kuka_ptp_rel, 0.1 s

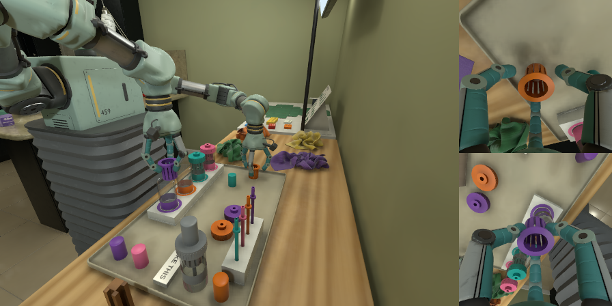R joints 121 29 -121 124 -96 75 67, 394 -123 183, 0 0 -100, -100 7 0, 34, tips 0 -25 146, 21 12 146, -23 13 146. L joints 73 34 -80 88 -139 109 -71, 546 197 45, 0 0 -100, 4 -100 0, 65, tips 0 41 147, 35 -20 147, -35 -20 147. Torso joints 403. Base. Camera 739 -537 431, -35 85 -39, 93 37 -2

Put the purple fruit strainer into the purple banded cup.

R: PTP_REL {A1 -0.63, A2 -0.35, A3 -0.04, A4 0.67, A5 -0.76, A6 -0.53, A7 -0.30}
R: GRIP(18.9)
L: PTP_REL {A1 0.00, A2 -0.03, A3 -0.01, A4 -0.06, A5 0.00, A6 0.00, A7 -0.02}
L: GRIP(64.8)
